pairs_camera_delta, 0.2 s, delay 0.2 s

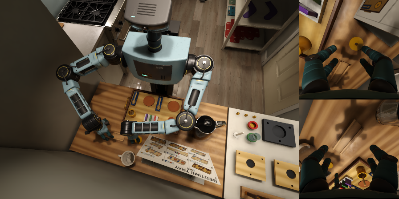R -282 204 917, 9 39 92, -43 -82 39, 97, tips 19 -57 131, 19 56 131, -19 57 131, -19 -57 131. L -98 239 934, 10 38 92, 26 88 -39, 58, tips 18 37 131, 19 -37 131, -19 -36 131, -19 36 131. Base. Camera 1035, -9 -39 -92

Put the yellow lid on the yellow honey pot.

R: position x=+0 y=+0 z=+0 rotation rx=+0.0 ry=-0.1 rz=+0.3 thumb thumb_x=+0 thumb_y=+0 thumb_z=+0 index index_x=+0 index_y=+0 index_z=+0 middle middle_x=+0 middle_y=+0 middle_z=+0 ring ring_x=+0 ring_y=+1 ring_z=+0 | L: position x=+11 y=+38 z=+33 rotation rx=-0.5 ry=-0.5 rz=+0.3 grip=-1 thumb thumb_x=+0 thumb_y=+0 thumb_z=+0 index index_x=+0 index_y=+0 index_z=+0 middle middle_x=+0 middle_y=+0 middle_z=+0 ring ring_x=+0 ring_y=+0 ring_z=+0 | base forward=+0 left=+0 turn_left=+0.0
